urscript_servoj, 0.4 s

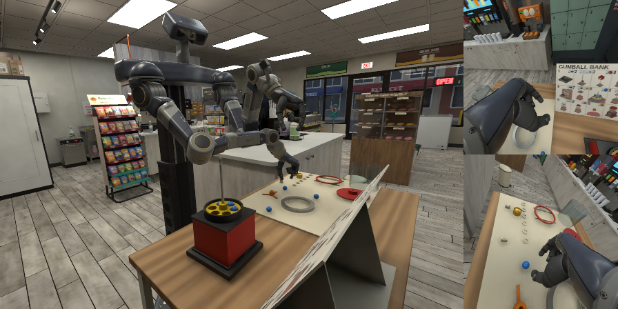R joints -18 51 -61 59 44 -52 9, 435 243 980, -10 5 -99, 50 87 0, 21, tips 15 22 124, 15 72 126, 6 43 74, -10 40 66, -22 39 60. L joints -21 54 -8 90 -12 -104 60, 579 -7 1244, 20 -38 -90, -87 -49 2, 16, tips 15 -25 124, 15 -68 125, 6 -43 75, -10 -40 66, -21 -39 59. Torso joints 748. Base. Camera 895 -628 1314, -66 72 -22, 74 67 -4
servoj([-0.3211, 0.8921, -1.0650, 1.0240, 0.7655, -0.9154, 0.1495]) # right
rq_move(200) # right
set_thumb([0.015, 0.022, 0.124]) # right
set_index([0.015, 0.072, 0.126]) # right
set_middle([0.006, 0.043, 0.074]) # right
set_ring([-0.010, 0.040, 0.066]) # right
set_little([-0.022, 0.039, 0.060]) # right
servoj([-0.3750, 0.9457, -0.1483, 1.5633, -0.2136, -1.8184, 1.0453]) # left
rq_move(213) # left
set_thumb([0.015, -0.025, 0.124]) # left
set_index([0.015, -0.068, 0.125]) # left
set_middle([0.006, -0.043, 0.075]) # left
set_ring([-0.010, -0.040, 0.066]) # left
set_little([-0.021, -0.039, 0.059]) # left
set_torso([0.748])
set_base([0.000, 0.000, 0.0000])

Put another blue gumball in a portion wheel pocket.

servoj([-0.3549, 0.8542, -1.0707, 0.9717, 0.7327, -0.8451, 0.1530]) # right
set_index([0.015, 0.072, 0.125]) # right
set_little([-0.021, 0.039, 0.059]) # right
set_ring([-0.010, -0.040, 0.065]) # left
set_base([0.000, 0.000, 0.0001])
